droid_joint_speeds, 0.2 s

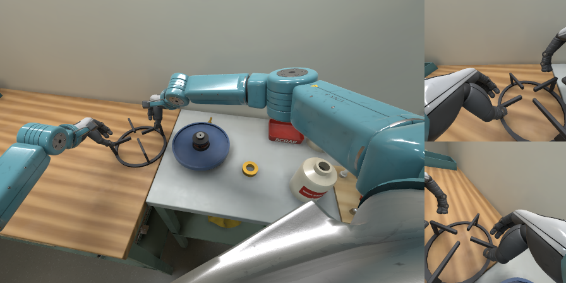R joints 73 22 -88 64 54 -39 67, 633 -79 103, 0 38 -93, 100 -6 -3, 35, tips 15 22 124, 23 72 126, 6 72 125. L joints 54 18 -54 64 41 -47 48, 633 79 97, 2 -42 -91, -100 -4 0, 35, tips 15 -22 124, 21 -72 125, 3 -72 125. Torso joints 398. Base. Head -28 52. Camera 107 -35 607, 54 -29 -79, -47 -88 0

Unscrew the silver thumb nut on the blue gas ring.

[0.01, 0.17, 0.10, 0.77, -0.85, -1.17, 1.60, 0.62, 0.000, 0.000, 0.000, 0.000, 0.000, 0.000, 0.000, 0.000, 0.000, 0.04, 0.11, 0.05, 0.19, 0.06, -0.16, 0.01, 0.62, 0.000, 0.000, 0.000, 0.000, 0.000, 0.000, 0.000, 0.000, 0.000, 0.000, 0.000, 0.000, 0.00, 0.00, 0.00]
